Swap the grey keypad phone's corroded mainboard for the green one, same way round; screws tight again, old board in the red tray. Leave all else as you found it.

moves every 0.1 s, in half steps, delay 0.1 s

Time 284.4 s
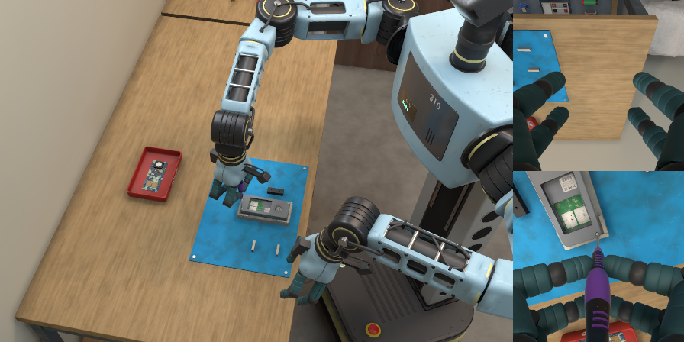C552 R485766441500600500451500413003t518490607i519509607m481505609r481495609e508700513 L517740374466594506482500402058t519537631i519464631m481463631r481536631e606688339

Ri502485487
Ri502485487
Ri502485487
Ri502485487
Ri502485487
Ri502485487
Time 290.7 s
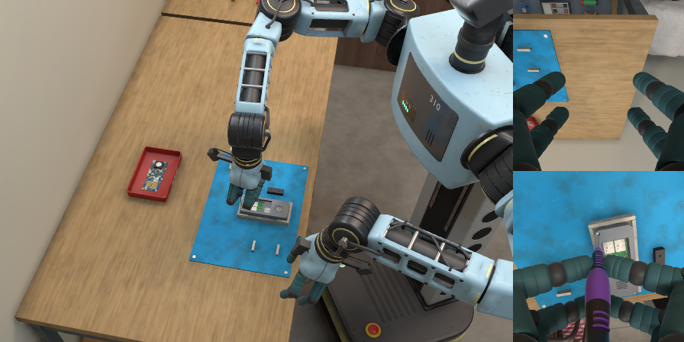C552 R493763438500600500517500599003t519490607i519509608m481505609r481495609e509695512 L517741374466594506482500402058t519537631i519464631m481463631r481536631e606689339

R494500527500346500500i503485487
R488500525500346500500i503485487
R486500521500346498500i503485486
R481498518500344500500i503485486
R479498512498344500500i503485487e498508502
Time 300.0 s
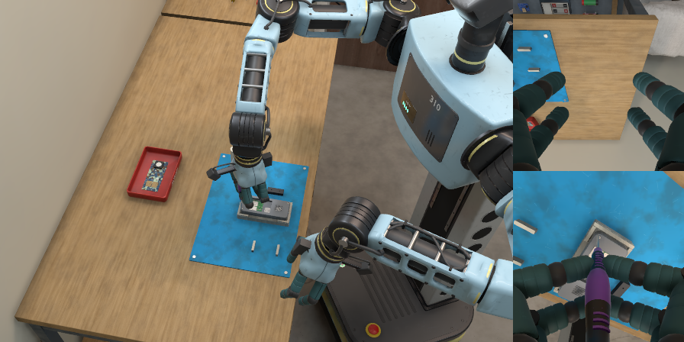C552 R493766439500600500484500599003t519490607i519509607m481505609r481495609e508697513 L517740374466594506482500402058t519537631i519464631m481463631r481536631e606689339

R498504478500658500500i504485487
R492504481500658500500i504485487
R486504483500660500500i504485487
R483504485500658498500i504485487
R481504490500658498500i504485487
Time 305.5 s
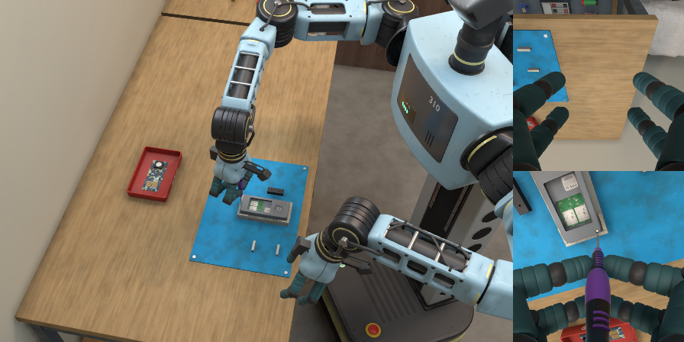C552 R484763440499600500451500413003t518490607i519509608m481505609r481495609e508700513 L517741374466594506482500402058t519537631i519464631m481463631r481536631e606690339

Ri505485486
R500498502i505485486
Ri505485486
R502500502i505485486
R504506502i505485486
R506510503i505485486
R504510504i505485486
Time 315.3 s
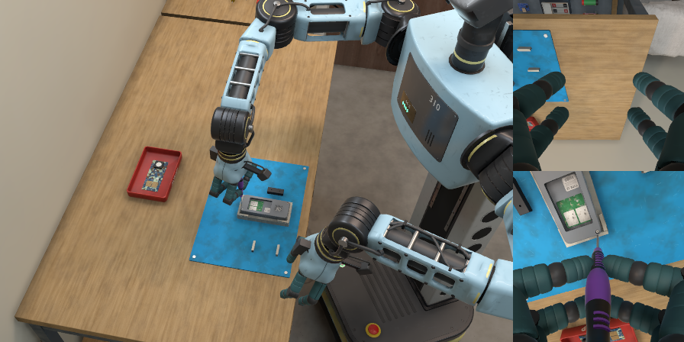C552 R485764440499600500451500413003t518490607i519509608m481505609r481495609e508701514 L517741374466594506482500402058t519537631i519464631m481463631r481536631e606689339

R504508504t500510493i505484486
R502506502i505484486
R502506502i505484486
R502508502i505484486
R502508502i505484486
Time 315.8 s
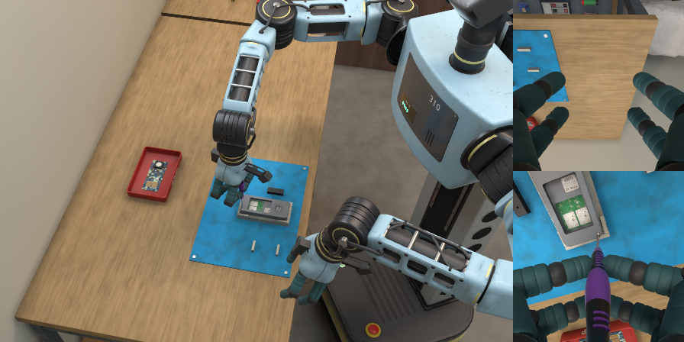C552 R485766441499600500451500413003t518490607i519509608m481505609r481495609e508702514 L517741374466594506482500402058t519537631i519464631m481463631r481536631e606689339

Ri505485486
Ri505485486
Ri505485486
Ri505485486
Ri505485486
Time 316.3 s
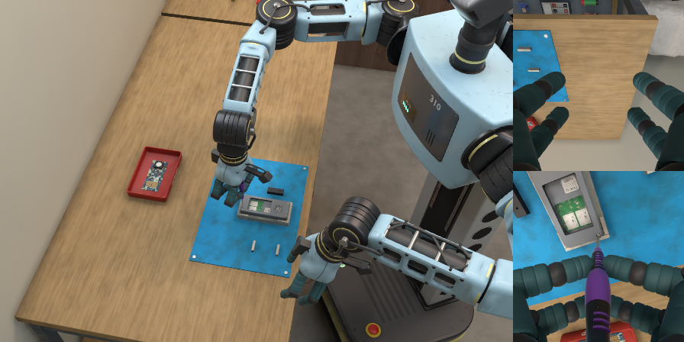C552 R485766440499600500451500413003t518490607i519509607m481505609r481495609e508702514 L517741374466594506482500402058t519537631i519464631m481463631r481536631e606689339

Ri505485486
Ri505485486
Ri505485486
R500500502i505485486
R500496502i505485486
Ri505485486
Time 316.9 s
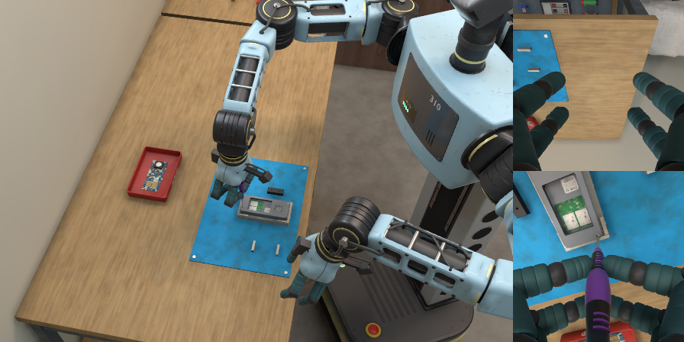C552 R485766440499600500451500413003t518490607i519509607m481505609r481495609e508702513 L517741374466594506482500402058t519537631i519464631m481463631r481536631e606689339

Ri506485486
R502500502i506485486
R502504502i506485486
R502506502i506485486
Ri506485486
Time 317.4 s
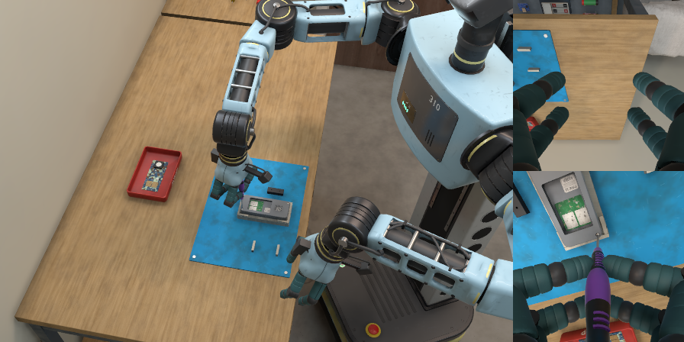C552 R485766440499600500451500413003t518490607i519509607m481505609r481495609e508702513 L517740374466594506482500402058t519537631i519464631m481463631r481536631e606689339

Ri506485486
Ri506485486
Ri506485486
Ri506485486
Ri506485486
Ri506485486
Ri506485486
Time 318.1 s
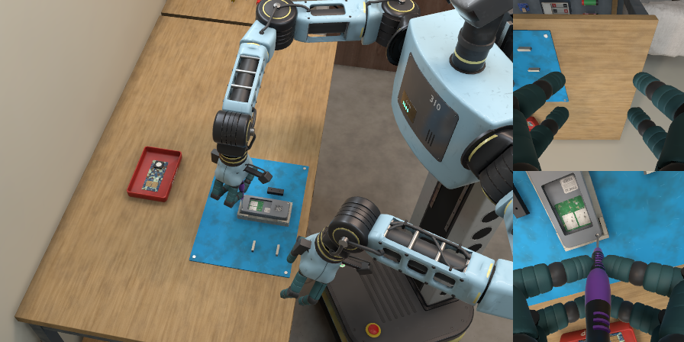C552 R485766440499600500451500413003t518490607i519509607m481505609r481495609e508702513 L517741374466594506482500402058t519537631i519464631m481463631r481536631e606689339

Ri506485486
Ri506485486
Ri506485486
Ri506485486
Ri506485486
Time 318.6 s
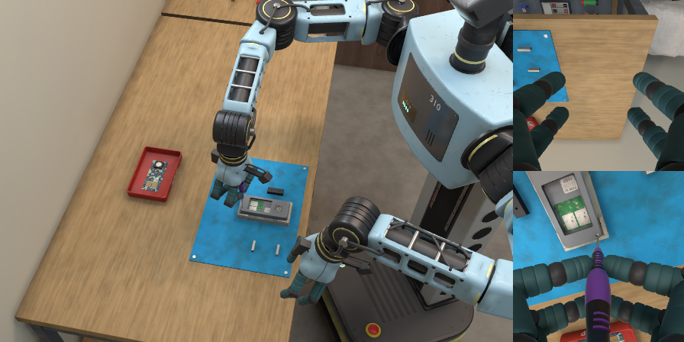C552 R485766440499600500451500413003t518490607i519509607m481505609r481495609e508702513 L517741374466594506482500402058t519537631i519464631m481463631r481536631e606689339

Ri506485486
Ri506485486
Ri506485486
Ri506485486
Ri506485486
Ri506485486
Ri506485486
Ri506485486
R503504506500518500500i506485486
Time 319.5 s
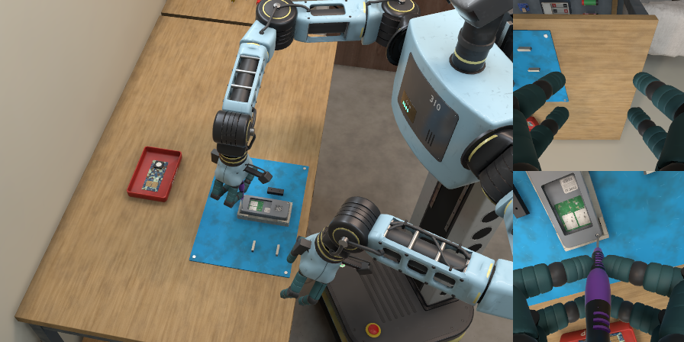C552 R485766440499600500451500413003t518490607i519509607m481505609r481495609e508702513 L517741374466594506482500402058t519537631i519464631m481463631r481536631e606689339

R507504509500562500500i506485486
R513504513500608500500i506485486e501492512
R517504515500640500500i506485486 Le498498500
R521504514500654500500i506485487
R525504510502658500500i506485487
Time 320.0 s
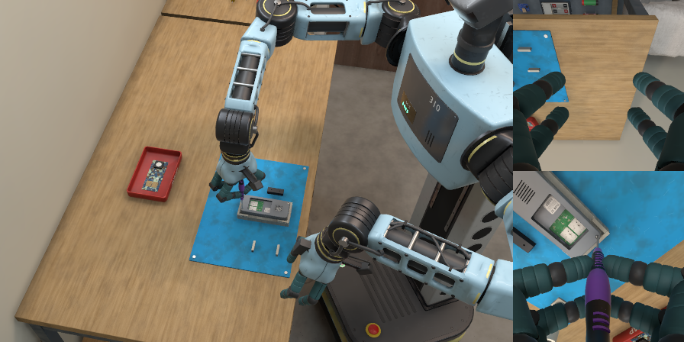C552 R487766442499600500408499462003t518490607i519509607m481505609r481495609e508700515 L517740374465594506482500402058t519537631i519464631m481463631r481536631e606689339

R525504506502658500500i506485486
R526504500502658500500i506485486
R524504494500658500500i506485486
R521504490500660500500i506485487
R519504486500660500500i506485487
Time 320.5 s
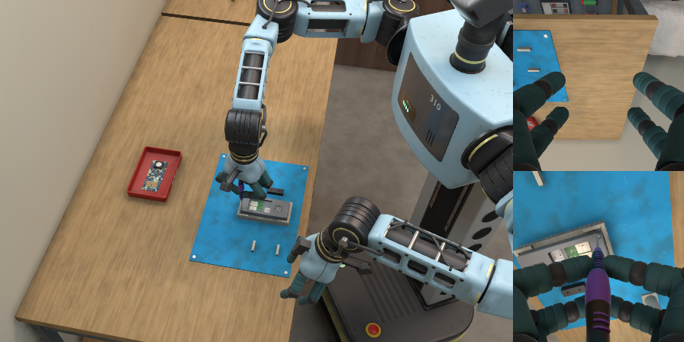C552 R492766441500600500423500564003t518490607i519509607m481505609r481495609e508699516 L517741374466594506482500402058t519537631i519464631m481463631r481536631e606689339

R515504483502660500500t499510492i506485487
R510504479502658498500i506485487
R504504478500658498500i506485487
R498504480500658500500t500510492i506485487
R494504480500658500500i506485487
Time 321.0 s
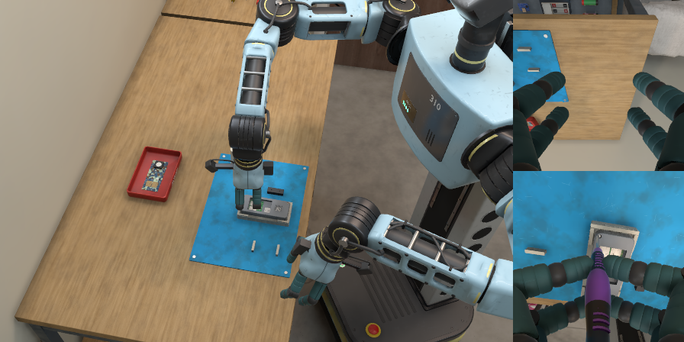C552 R493766437500600500522500597003t518490607i519509607m481505609r481495609e508699511 L517741374466594506482500402058t519537631i519464631m481463631r481536631e606689339

R490504483500660500500i506485487
R485504485500660498500i506485487
R481504490500660498500i506485487e504492480
R479504494500658498500i506485487e502496482
R478504500500658500500i506485487e503492490
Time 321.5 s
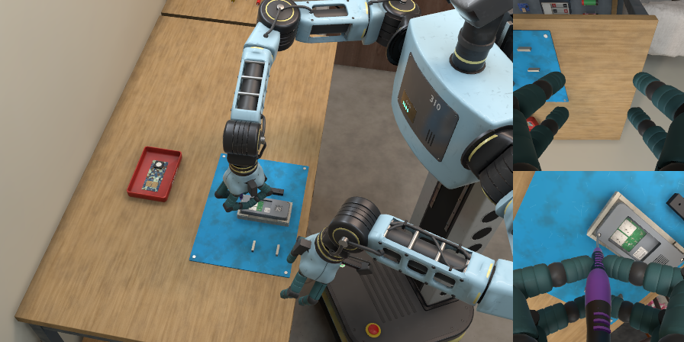C552 R490766434501600500597500524003t518490607i519509607m481505609r481495609e509698507 L517741374466594506482500402058t519537631i519464631m481463631r481536631e606689339

R478504504500658500500i506485487
R477504510500660500500i506485487
R479504516500660500500i506485487
R482504520498660500500i506485487
R486504523500658502500i506485487
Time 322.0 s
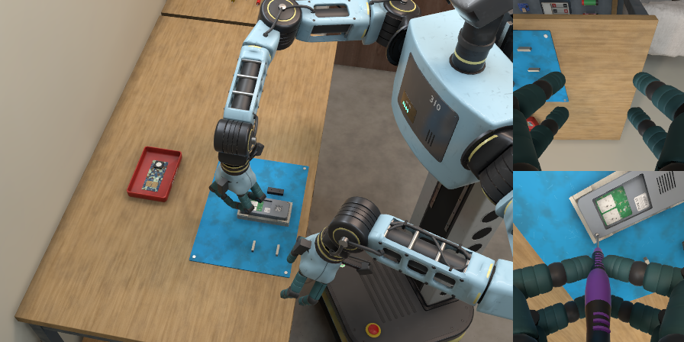C552 R486766435500600499566500425003t518490607i519509607m481505609r481495609e509696507 L517741374466594506482500402058t519537631i519464631m481463631r481536631e606689339

R490504523500640502500i506485487
R495504516500596500500i506485487
Ri506485487
Ri506485487
Ri506485487
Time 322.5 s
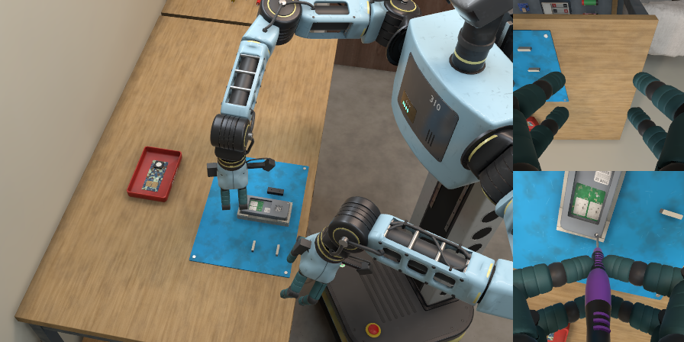C552 R484766437500600500508500400003t518490607i519509607m481505609r481495609e509695509 L517741374466594506482500402058t519537631i519464631m481463631r481536631e606689339

Ri506485487
Ri506485487
Ri506485487
Ri506485487
R502500504i506485487
R503492506i506485487
R502488504500492502500i506485487
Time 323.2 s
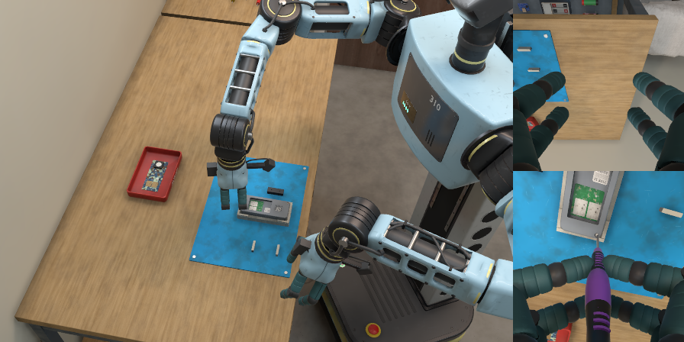C552 R484766438500600500508500400003t518490607i519509608m481505609r481495609e509695509 L517741374466594506482500402058t519537631i519464631m481463631r481536631e606689339

R502490502500478502500i506485486
R504492496500446500500i506485486
R507494489500406500500i506485486
R511496483500372500500i506485486
R515496483498354500500i506485486
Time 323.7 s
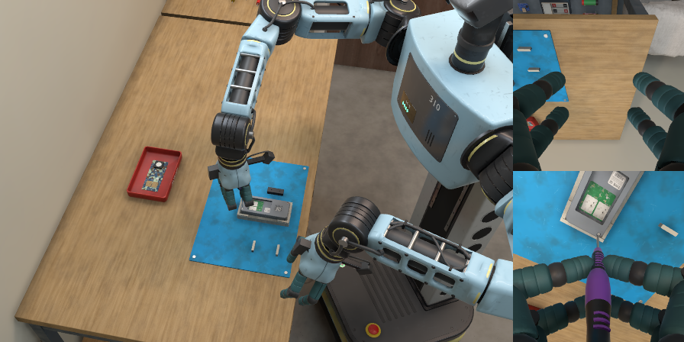C552 R485764436499600499549500413003t518490607i519509608m481505609r481495609e509695508 L517741374466594506482500402058t519537631i519464631m481463631r481536631e606689339

R519498486500348500500i506485486
R521496490500346500500i506485486
R524496496500346500500i506485486
R524496500500346500500i506485486e500500502
R525496506500346500500i506485486
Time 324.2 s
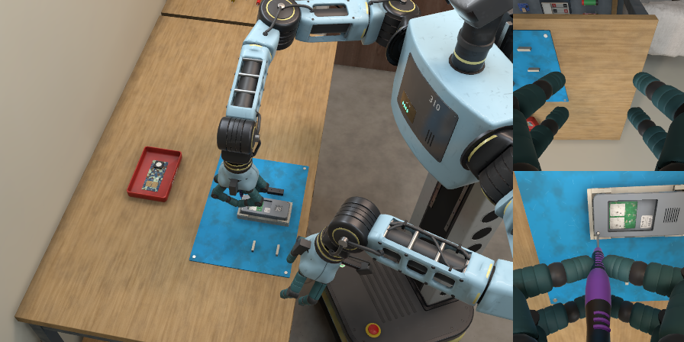C552 R489764434500600499600500500003t518490607i519509608m481505609r481495609e509697508 L517741374466594506482500402058t519537631i519464631m481463631r481536631e606689339

R523496510500346500500i506485486
R522496516500346500500i506485486
R518498520500346498500i506485486
R514498523500346498500i506485486
R510500523500346498500i506485486
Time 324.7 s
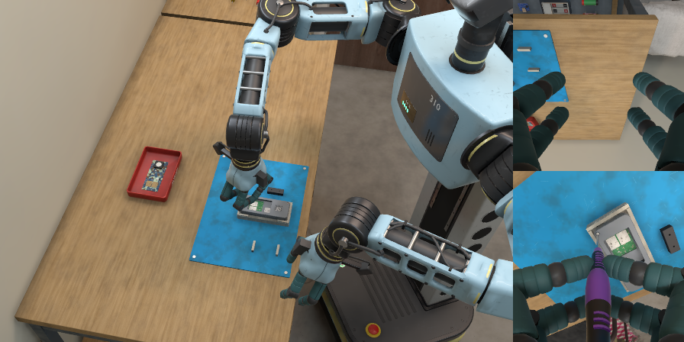C552 R493763436501600500548499588003t518490607i519509608m481505609r481495609e508698511 L517741374466594506482500402058t519537631i519464631m481463631r481536631e606689339

R504500526498346500500i506485486
R500498526498346500500i506485486
R494498525500346500500i506485486
R490498523500346500500i506485486e499502516
R486500521500346500500i506485486e499502510
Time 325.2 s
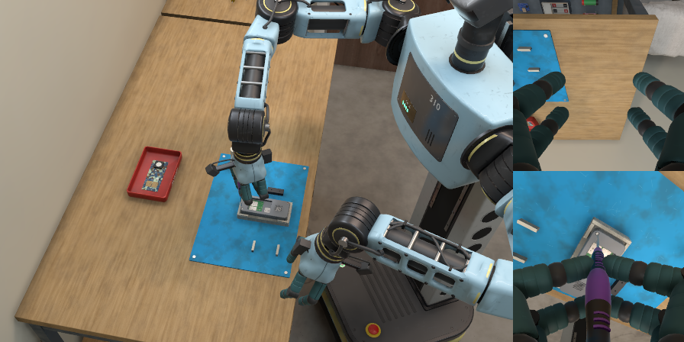C552 R492763441500600501446499584003t518490607i519509608m481505609r481495609e508699515 L517741374466594506482500402058t519537631i519464631m481463631r481536631e606689339

R483500518500346500500i506485486e499504510
R481500514500346500500i506485486e501502506
R479500508500346500500i506485486
R476498502500346500500i506485486
R478498498500346500500i506485486
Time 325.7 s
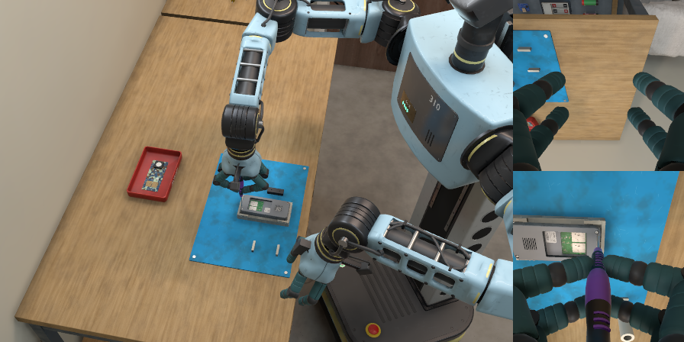C552 R488763443499600501400499493003t518490607i519509608m481505609r481495609e508700517 L517741374466594506482500402058t519537631i519464631m481463631r481536631e606689339

R479498492500346500500i506485486
R483500489500346500500i506485486
R487498489500376500500i506485486
R493498495500422500500i506485486
Ri506485486
